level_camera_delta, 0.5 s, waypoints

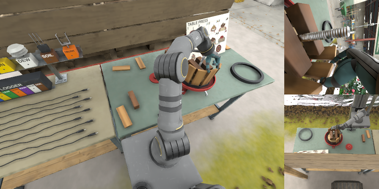R 395 443 478, 20 84 -50, 94 -2 35, 28, tips 13 12 104, 13 68 105, 5 38 53. Base. Camera 638, 0 82 57, 100 0 0

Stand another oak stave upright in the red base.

R500500500500500500505t500496500i500504500m500500500 B500500500
